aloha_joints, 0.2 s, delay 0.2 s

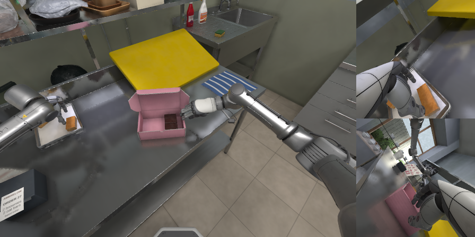R joints 40 37 -38 89 114 -56 -88, 631 -43 919, 23 58 -78, -32 81 50, 30, tips 15 28 134, 25 73 135, 7 73 136, -10 44 71. L joints 19 65 -25 98 37 -64 54, 636 549 922, 0 0 -100, -92 -40 0, 43, tips 12 -10 134, 16 -92 136, 7 -47 80, -11 -43 71. Torso joints 783. Base. Head 0 49. Camera 133 2 1479, 66 0 -75, 0 -100 0
[0.325, 1.130, -0.435, 1.719, 0.644, -1.120, 0.947, 0.42, 0.012, -0.010, 0.134, 0.016, -0.092, 0.136, 0.007, -0.047, 0.080, -0.011, -0.043, 0.071, 0.700, 0.654, -0.667, 1.561, 1.985, -0.978, -1.539, 0.29, 0.015, 0.028, 0.134, 0.025, 0.073, 0.135, 0.007, 0.073, 0.136, -0.010, 0.044, 0.071, 0.783, 0.000, 0.000, 0.000, 0.001, 0.850]

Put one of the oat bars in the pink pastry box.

[0.323, 1.123, -0.438, 1.715, 0.636, -1.117, 0.948, 0.47, 0.011, -0.005, 0.134, 0.016, -0.096, 0.136, 0.007, -0.047, 0.079, -0.011, -0.044, 0.071, 0.699, 0.653, -0.674, 1.560, 1.976, -0.974, -1.538, 0.27, 0.014, 0.028, 0.134, 0.026, 0.070, 0.135, 0.007, 0.073, 0.136, -0.010, 0.044, 0.071, 0.783, 0.000, 0.000, 0.000, 0.004, 0.850]
